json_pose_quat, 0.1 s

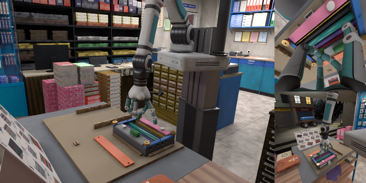R 409 257 117, 6 1 -100, 94 33 6, 3, tips 0 -8 132, 89 -29 145, 7 8 133, -6 8 133, -89 -29 145. Base. Camera 689 1080 485, -30 -91 -27, -95 31 2
{"arm": {"position": [0.409, 0.257, 0.117], "rotation": [0.021, 0.578, 0.815, 0.024], "gripper": 0.003, "thumb": [0.000, -0.008, 0.132], "index": [0.089, -0.029, 0.145], "middle": [0.007, 0.008, 0.133], "ring": [-0.006, 0.008, 0.133], "little": [-0.089, -0.029, 0.145]}, "base": [0.000, 0.000, 0.000]}

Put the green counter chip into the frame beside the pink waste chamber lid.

{"arm": {"position": [0.352, 0.256, 0.116], "rotation": [0.019, 0.578, 0.815, 0.029], "gripper": 0.000, "thumb": [0.000, -0.003, 0.129], "middle": [0.003, 0.004, 0.129], "ring": [-0.002, 0.004, 0.129], "little": [-0.090, -0.029, 0.145]}}
